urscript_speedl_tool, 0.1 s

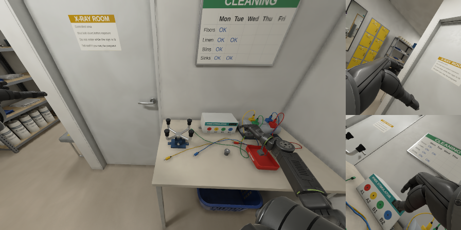R 421 464 537, -26 63 74, -32 -77 55, 13, tips 13 21 104, 13 57 105, 5 37 63, -8 34 55, -18 33 50. L -402 111 294, 2 18 98, 97 23 -6, 81, tips 13 10 103, 18 -89 104, 3 -89 105, -11 -90 102, -24 -88 86. Base. Head -28 33. Camera 604, 0 55 84, 100 0 0

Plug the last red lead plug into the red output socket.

speedl(in_tool([-0.098, -0.041, 0.022, 0.51, 0.51, 1.02]), a=5) # right
rq_move(213) # right
set_thumb([0.000, 0.000, 0.000]) # right
set_index([0.000, 0.000, 0.000]) # right
set_middle([0.000, 0.000, 0.000]) # right
set_ring([0.000, 0.000, 0.000]) # right
set_little([0.000, 0.000, 0.000]) # right
speedl(in_tool([0.000, 0.000, 0.000, 0.00, 0.00, 0.00]), a=5) # left
rq_move(0) # left
set_thumb([0.000, 0.000, 0.000]) # left
set_index([0.000, 0.000, 0.000]) # left
set_middle([0.000, 0.000, 0.000]) # left
set_ring([0.000, 0.000, 0.000]) # left
set_little([0.000, 0.000, 0.000]) # left
set_base([0.000, 0.000, 0.00])
set_head([0.00, 0.00])
